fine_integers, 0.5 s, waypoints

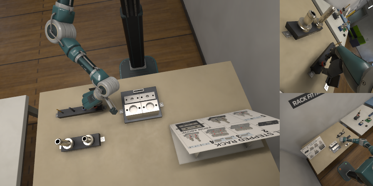R 528 -269 57, -19 -11 -98, 28 -96 5, 15, tips 15 26 124, 15 69 125, 6 43 74, -10 40 66, -22 39 60. Base. Camera 824 -29 869, -38 0 -93, 14 99 -5
52756,-26911,5726,30169,4260,-3157,1524,1540,2574,12429,1540,6862,12535,619,4335,7425,-978,4008,6629,-2153,3919,5978,0,0,0

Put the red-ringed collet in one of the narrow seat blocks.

52718,-26862,5038,30176,4269,-3122,363,1453,3338,12431,1552,5917,12545,614,4346,7429,-983,3941,6628,-2139,3926,5978,6,5,3
